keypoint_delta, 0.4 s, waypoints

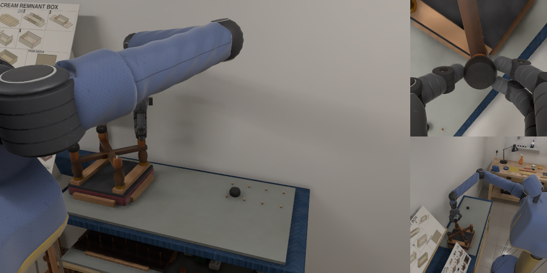R -259 572 1284, -3 100 -1, -21 1 98, 37, tips 0 -30 176, 15 29 178, -15 29 177. Base. Camera 801, 0 41 91, 100 -1 0

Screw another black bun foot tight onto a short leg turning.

R500500500500500492500500508t500497499i500505500m500505500 B500500500
